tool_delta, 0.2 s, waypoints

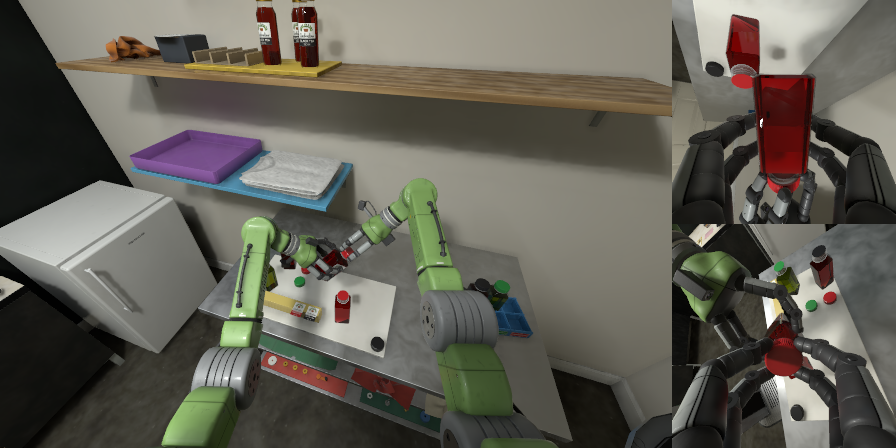R 40 537 507, -65 76 -3, 45 42 79, 21, tips 18 -19 145, 18 19 145, -18 18 145, -18 -18 146. L -8 583 504, 72 67 19, -15 -12 98, 46, tips 18 30 146, 18 -32 146, -18 -31 146, -18 31 146. Base. Camera 828, 0 65 76, 100 0 0

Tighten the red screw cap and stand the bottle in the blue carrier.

R500501500501500540485t498519492i504470485m504472486r504529486 L500500499500500500485t500477492i500533488m500532488r500467488 B500500500
